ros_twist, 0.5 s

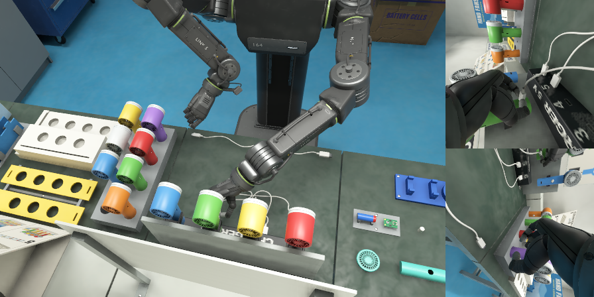R 423 -219 898, 0 -64 -77, 100 -1 1, 13, tips 14 21 91, 14 58 92, 6 37 62, -8 33 56, -18 33 50. L 730 -58 911, 72 -2 -69, 0 100 -4, 3, tips 17 -28 90, 15 -49 92, 5 -38 53, -9 -37 47, -18 -36 42. Base. Camera 1002 108 1701, -51 -21 -83, -24 97 -10

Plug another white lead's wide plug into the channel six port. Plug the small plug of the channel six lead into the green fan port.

right_twist: {linear: {x: -0.001, y: 0.000, z: 0.000}, angular: {x: 0.00, y: 0.00, z: 0.00}}
right_gripper: {position: 0.013}
right_thumb: {thumb_x: 0.000, thumb_y: 0.000, thumb_z: 0.000}
right_index: {index_x: 0.000, index_y: 0.000, index_z: 0.000}
right_middle: {middle_x: 0.000, middle_y: 0.000, middle_z: 0.000}
right_ring: {ring_x: 0.000, ring_y: 0.000, ring_z: 0.000}
right_little: {little_x: 0.000, little_y: 0.000, little_z: 0.000}
left_twist: {linear: {x: 0.010, y: 0.008, z: -0.001}, angular: {x: 0.05, y: -0.01, z: -0.05}}
left_gripper: {position: 0.000}
left_thumb: {thumb_x: 0.000, thumb_y: 0.000, thumb_z: 0.000}
left_index: {index_x: 0.000, index_y: 0.000, index_z: 0.000}
left_middle: {middle_x: 0.000, middle_y: 0.000, middle_z: 0.000}
left_ring: {ring_x: 0.000, ring_y: 0.000, ring_z: 0.000}
left_little: {little_x: 0.000, little_y: 0.000, little_z: 0.000}
cmd_vel: {linear: {x: 0.000, y: 0.000}, angular: {z: 0.000}}
